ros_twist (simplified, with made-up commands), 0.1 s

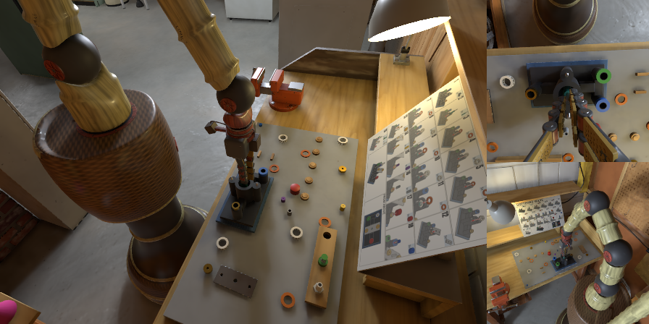R 369 -305 921, 0 0 -100, 64 77 0, 7. Base. Camera 244 -775 1522, 17 65 -74, 94 -34 -8

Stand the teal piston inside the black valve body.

twist: {linear: {x: -0.004, y: -0.005, z: -0.018}, angular: {x: 0.00, y: 0.00, z: 0.00}}
gripper: {position: 0.006}
cmd_vel: {linear: {x: 0.000, y: 0.000}, angular: {z: 0.00}}
